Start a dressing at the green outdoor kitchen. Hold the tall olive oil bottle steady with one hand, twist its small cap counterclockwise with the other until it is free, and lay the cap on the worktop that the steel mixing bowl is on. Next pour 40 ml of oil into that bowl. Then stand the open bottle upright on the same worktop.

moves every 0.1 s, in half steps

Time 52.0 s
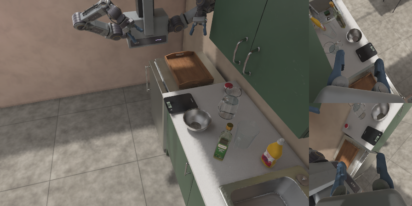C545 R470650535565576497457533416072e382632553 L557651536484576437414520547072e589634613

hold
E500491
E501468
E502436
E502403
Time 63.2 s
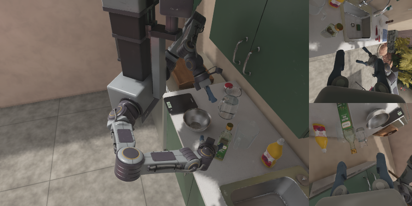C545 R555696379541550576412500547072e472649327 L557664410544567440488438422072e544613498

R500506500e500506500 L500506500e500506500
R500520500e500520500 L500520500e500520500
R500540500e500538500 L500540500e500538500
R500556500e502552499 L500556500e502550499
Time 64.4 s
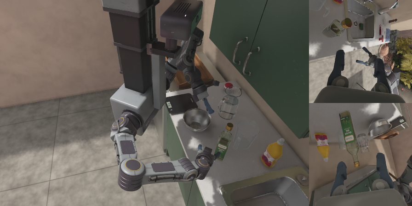C545 R555714379541550576412500547072e472667327 L557682410544567440488438422072e544631498

hold
hold
E505510
E517533
E533564
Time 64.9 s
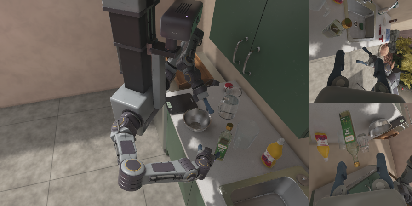C545 R555714379541550576412500547072e472667327 L557682410544567440488438422072e544631498

E550597
E564624
E573641
E577647
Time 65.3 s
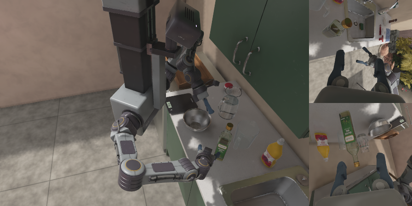C545 R555714379541550576412500547072e472667327 L557682410544567440488438422072e544631498

E574642
E565625
E550597
E532562
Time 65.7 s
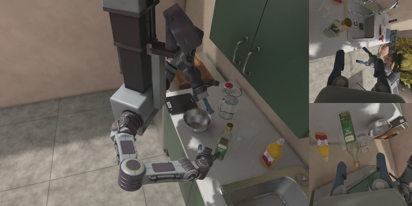C545 R555714379541550576412500547072e472667327 L557682410544567440488438422072e544631498

hold
hold
hold
hold
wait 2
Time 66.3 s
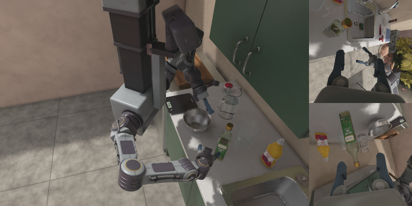C545 R555714379541550576412500547072e472667327 L557682410544567440488438422072e544631498

R515514506 L504504499506500510500
R532532512 L511510498513498522500
R563560521 L524520495525498541500
R584578526 L537528492538496558500
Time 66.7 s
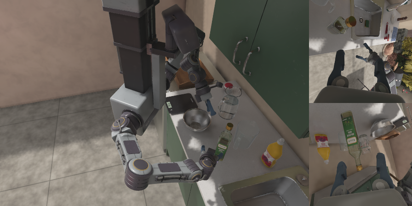C545 R559718380541550576412500547072e478669328 L559683409537575445495442418072e545632496

R582576528 L554540488547498569500
R564560523 L567548487558500569500
R538536513 L574552484564510552500
L575550485565518530500e457512317
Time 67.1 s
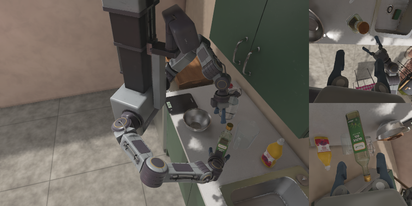C545 R571729384541550576412500547072e491675333 L570692407502597477510477403072e549635480

R506506501500502500500 L562534488555522511500e440512338
L545520492542520498500e443514378
L526506496e461510429
L513502499512506495500
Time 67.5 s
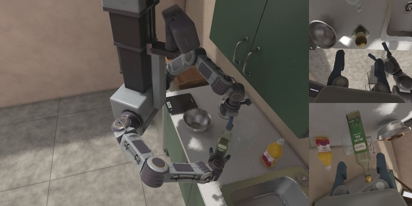C545 R571729384541550576412500548072e492675333 L577696406498600498501498400072e541637457

hold
L502500500
hold
hold
R504510507505502497500 L504502501500500500474
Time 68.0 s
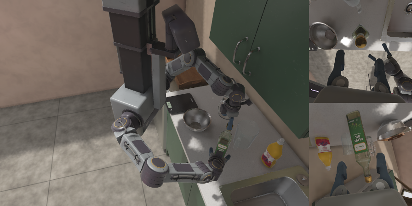C545 R571729384541550576412500548072e492675333 L578696406500600500500500400072e540637456

R510520519512504493500 L512506503
R516536535526508484500 L521512505
R521548548539512474500 L529520509e510504502
R527554558551516467500 L531528509e512504503
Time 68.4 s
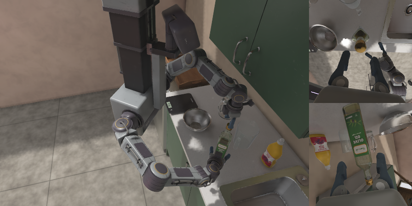C545 R574735390548534581414501551072e493684333 L581698406500600500500500400046e541638456

R534552566556518464500 L529534509e511506505
R543548572551518469500 L521536507
R548544575538514476500 L511534505
R547534571524510485500 L504530501
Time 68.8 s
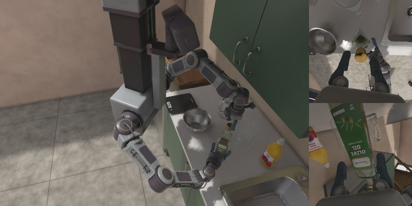C545 R581743402558504581419500558072e497706341 L584704408499600500500500400046e543639456

R542526559 L502524500
R530516540 L500518498
R519510525500502498460 L500512500500500500460
R509506512500502500460 L500506500500500500460
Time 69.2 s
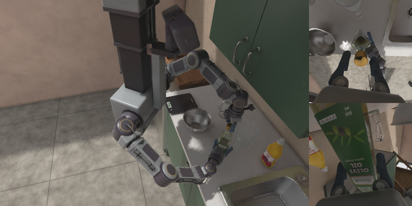C545 R586745408559500580420500559069e502713349 L585707408499600500500500400045e544640456

R503502505500500500460 L500502500500500498460
R501500502500500500460 L500500500500500498460
R501500502500500500490 L500500500500500500465
R500500500500500500490
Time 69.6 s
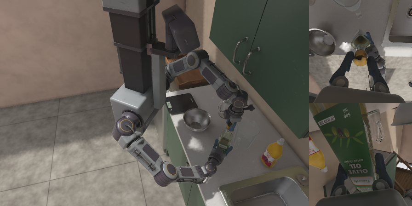C545 R586745409560500580420500560066e502714350 L585707408500600500500500400031e544640456

R500500500500500500490
hold
hold
hold
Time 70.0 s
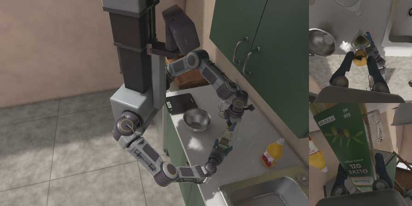C545 R586745409560500580420500560066e502714350 L585707408500600500500500400031e544640456

hold
hold
L500500500500482500500
L500500500500458500500
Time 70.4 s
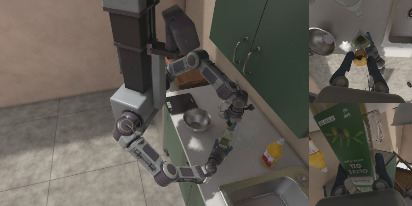C545 R586745409559500580420500559066e502714350 L585707408500600500502500400031e544640456

L500500500500420500500
L500500500500390500500
L500500500500372500500
L500500500500364500500
